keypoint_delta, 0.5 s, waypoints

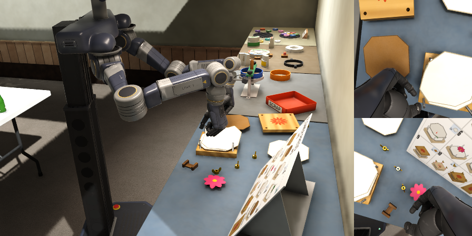R 78 609 1147, -57 74 36, 63 67 -39, 9, tips 15 30 125, 15 64 126, 7 43 74, -10 40 66, -22 39 59. L 156 694 1457, -66 62 -42, -52 -79 -34, 6, tips 15 -32 124, 16 -62 126, 6 -44 74, -10 -40 66, -22 -39 59. Base. Camera 1658, -2 44 90, 100 5 0

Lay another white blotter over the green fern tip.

R500500500500500500500500500t500500500i500500500m500500500r500500500l500500500 L495503535594491414580499430t499501500i499500500m500500500r500500500l500500500 B500500500
